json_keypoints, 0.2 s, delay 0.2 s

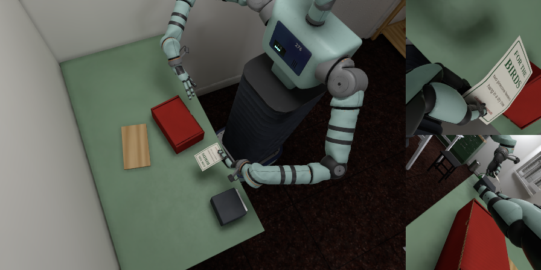R 398 -226 137, 2 20 -98, 14 97 21, 24, tips 47 87 62, 23 120 81, 4 128 86. L 450 139 162, 13 -99 -5, 9 -3 100, 0, tips 13 -35 104, 18 -44 105, 3 -44 105. Base. Camera 797 409 1225, -28 -32 -91, -83 55 7
{"right": {"points": [394.9, -250.4, 254.3, 394.8, -247.4, 132.3, 400.9, -204.4, 141.5], "thumb": [46.9, 87.3, 62.3], "index": [23.0, 120.3, 81.1], "middle": [3.5, 128.4, 86.0]}, "left": {"points": [434.4, 258.2, 167.0, 451.1, 139.0, 171.5, 449.3, 139.7, 151.6], "thumb": [12.9, -35.2, 104.0], "index": [17.5, -43.8, 105.2], "middle": [3.1, -43.6, 104.8]}, "base": [0.0, 0.0, 0.000]}

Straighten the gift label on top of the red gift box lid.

{"right": {"points": [398.5, -253.1, 253.7, 398.3, -250.0, 131.7, 404.6, -207.1, 140.8], "thumb": [46.9, 87.5, 62.4], "index": [22.9, 119.8, 81.4], "middle": [2.8, 127.8, 86.6]}, "left": {"points": [438.7, 153.7, 171.0, 459.1, 35.0, 172.6, 456.5, 36.0, 152.4], "thumb": [13.8, -44.5, 100.6], "index": [16.9, -36.4, 102.2], "middle": [3.8, -40.1, 103.0]}, "base": [0.1, 0.0, 0.000]}
